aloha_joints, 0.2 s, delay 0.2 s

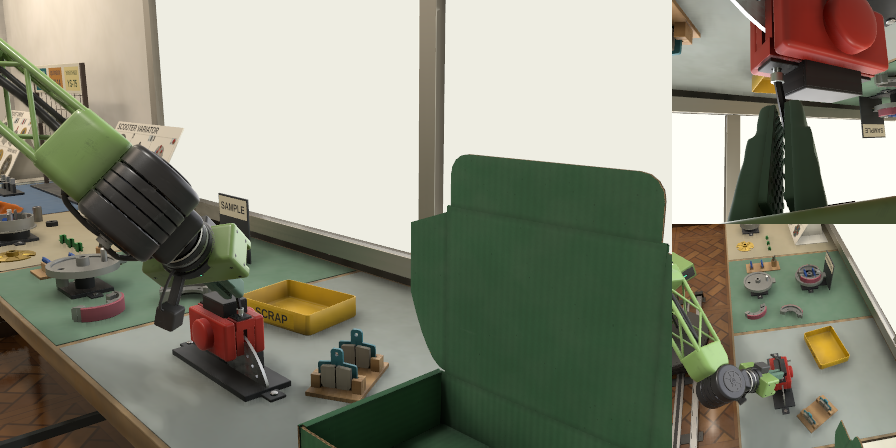R joints 17 50 73 54 73 -132, 1026 -92 120, 15 76 -63, -98 6 -17, 5. Torso joints 538. Base. Camera 1285 -922 395, -15 97 -21, 99 15 -2
[0.289, 0.876, 1.277, 0.943, 1.281, -2.306, 0.04, 0.538, 0.000, 0.000, 0.000]

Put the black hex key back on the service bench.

[0.286, 0.906, 1.180, 0.892, 1.404, -2.131, 0.00, 0.538, 0.000, 0.000, 0.000]
